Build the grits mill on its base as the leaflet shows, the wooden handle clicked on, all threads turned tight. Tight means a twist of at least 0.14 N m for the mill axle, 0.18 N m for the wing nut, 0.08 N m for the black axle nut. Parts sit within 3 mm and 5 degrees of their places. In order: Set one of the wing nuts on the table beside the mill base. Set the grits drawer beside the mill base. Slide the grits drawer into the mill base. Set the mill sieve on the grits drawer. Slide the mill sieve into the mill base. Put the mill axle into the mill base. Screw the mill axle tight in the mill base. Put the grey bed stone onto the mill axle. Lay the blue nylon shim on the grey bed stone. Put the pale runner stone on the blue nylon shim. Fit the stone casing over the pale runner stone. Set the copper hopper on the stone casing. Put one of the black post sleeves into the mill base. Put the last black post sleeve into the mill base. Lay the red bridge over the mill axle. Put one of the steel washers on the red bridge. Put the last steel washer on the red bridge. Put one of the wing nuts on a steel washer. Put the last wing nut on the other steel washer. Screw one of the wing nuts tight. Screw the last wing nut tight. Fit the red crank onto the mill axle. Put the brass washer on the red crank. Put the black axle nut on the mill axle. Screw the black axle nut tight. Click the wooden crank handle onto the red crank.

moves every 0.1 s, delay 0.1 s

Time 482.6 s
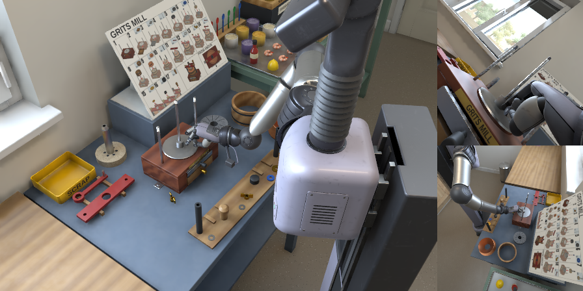C543 R472732504432571519432429520000t518537568i515540604m505537563r492534555e558656501

R488499502
R492499493
R496499487
R497499484
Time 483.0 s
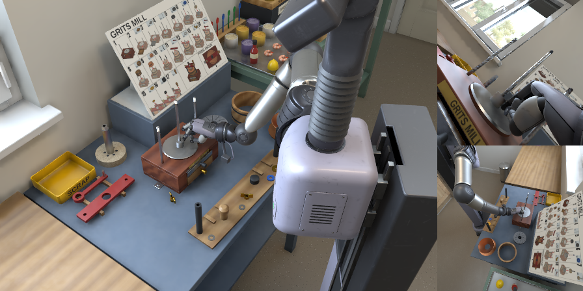C543 R469732507432571520432429520000t518537568i515540604m505537563r492534555e554655502

R495498481
R492498478i500499500
R490497474
R489497472i501497499
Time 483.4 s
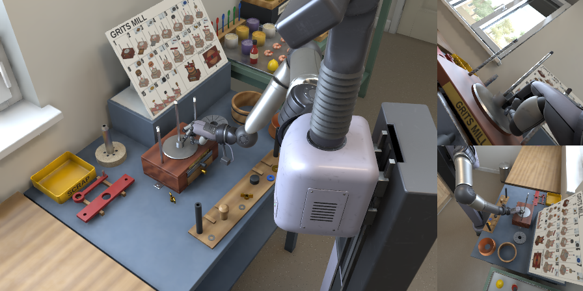C543 R470732506432571521433429521000t518537568i514543605m505537563r492534555e552655502

R492496471i501496499
R496498494501500499500i501493498 B500500500
Ri502491497
R495497496i502490497
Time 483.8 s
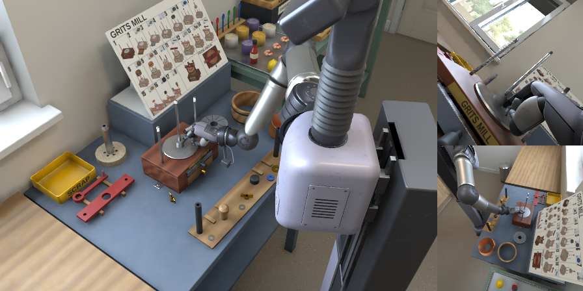C543 R471733505433571523433429523000t518537568i513547606m505537563r492534555e549654503

Ri501493498
hold
R496499494i501492497
R497499494
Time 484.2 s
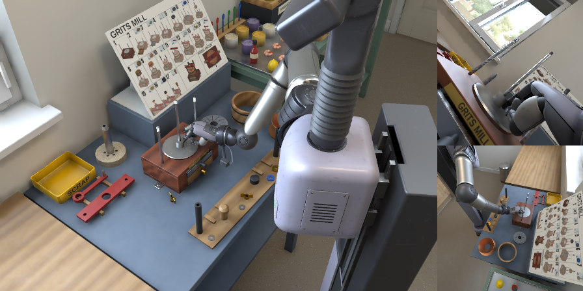C543 R470732506433571524433429523000t518537568i514542605m505537563r492534555e551654502

R498499496
Ri501493497
R499499498i501493497
Ri501494498
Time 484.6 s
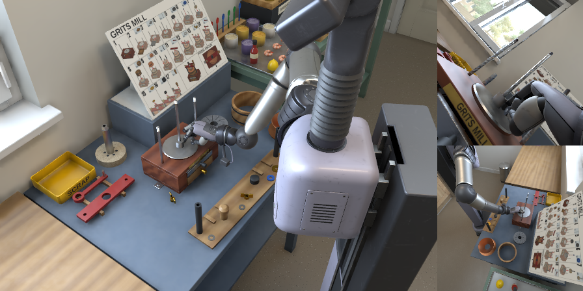C543 R470732506433570524433429522000t518537568i514540604m505537563r492534555e552655502

R500499499
R502498501i500501501
R509498500i500503501
R515498498i499504501
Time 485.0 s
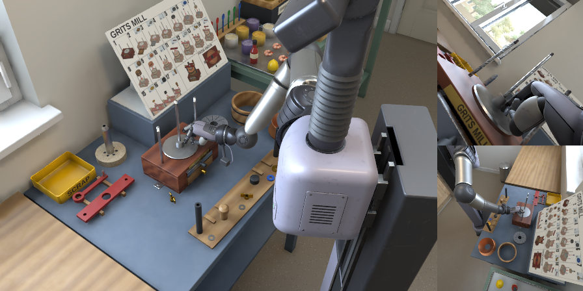C543 R470732506433571523433429522000t518537568i515536603m505537563r492534555e554655502

R518498497
R517498497i499504501
hold
R506499498i500501501
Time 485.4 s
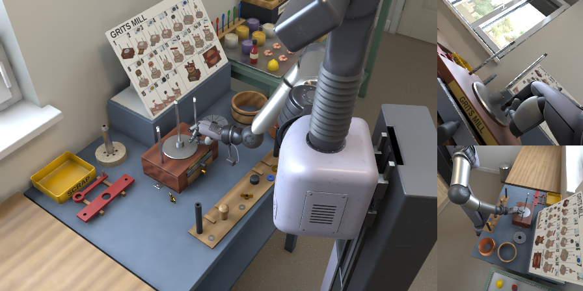C543 R475731505433571523433429522000t518537568i515538604m505537563r492534555e561656500

hold
Ri500501500
hold
Ri500501501
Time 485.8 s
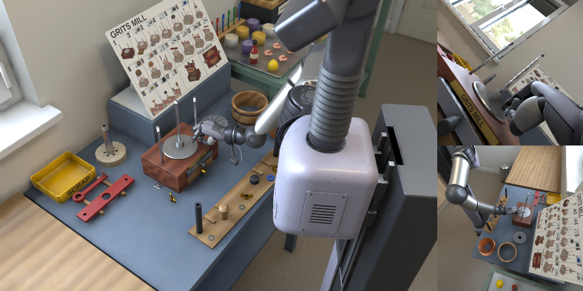C543 R476731505433571523433429522000t518537568i515539604m505537563r492534555e563656500

R497500496500499500500
R495500493500498500500
R493500490499497501500
R493499490499496501500
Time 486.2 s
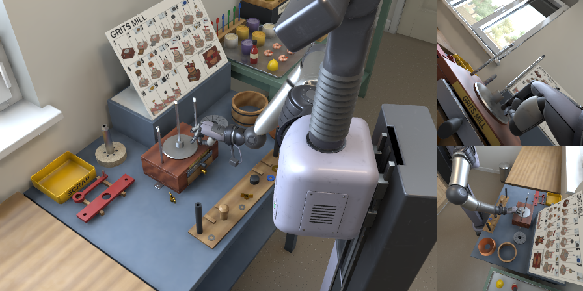C543 R476731504433571522432429521000t518537568i515539604m505537563r492534555e562656500

R494499492
R496499495500498500500
hold
hold
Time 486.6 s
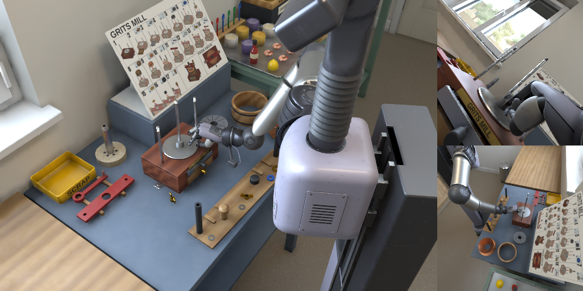C543 R474731502432570520432429520000t518537568i515539604m505537563r492534555e560656500

hold
R500500509
R499500518
R494500524
R488500522
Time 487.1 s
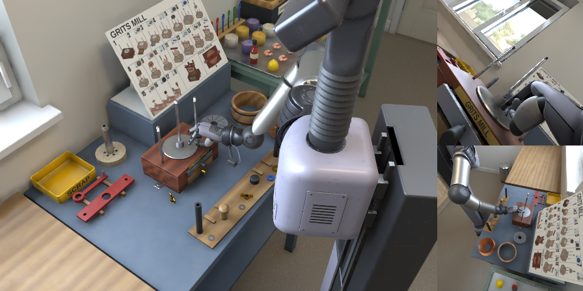C543 R474731504432570519432429520000t518537568i515539604m505537563r492534555e560656500

R483499515
R483499506
R487499496
R491499488
